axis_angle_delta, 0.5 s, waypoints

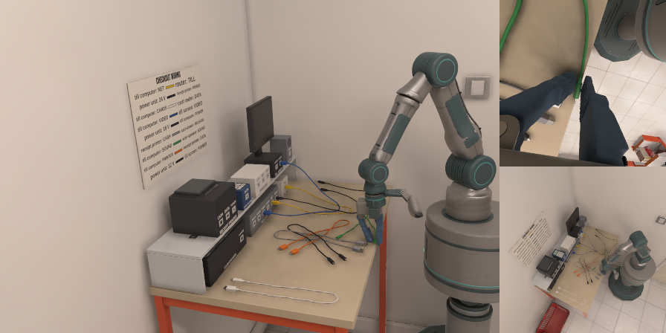R 287 294 825, -6 -1 -100, -99 -10 6, 13. Base. Camera -48 1744 1594, 46 -83 -31, -88 -46 -8

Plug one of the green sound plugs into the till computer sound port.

position: 0.1 0.5 0.5; rotation: 0.99 0.10 -0.05 20.4; gripper: 1.1
base: 0.0 0.0 0.0
